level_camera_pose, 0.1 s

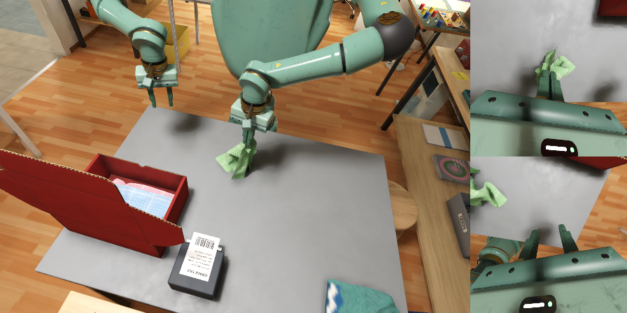R -196 549 637, -1 100 -1, -98 -1 -20, 40. L 75 587 527, -2 100 -6, -89 2 45, 2. Base. Camera 784, 5 79 62, 100 -6 0
R451637409499600499402499480040 L519647382498600494411502545002 B500500500

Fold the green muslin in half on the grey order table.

L523652380499600494411502545000
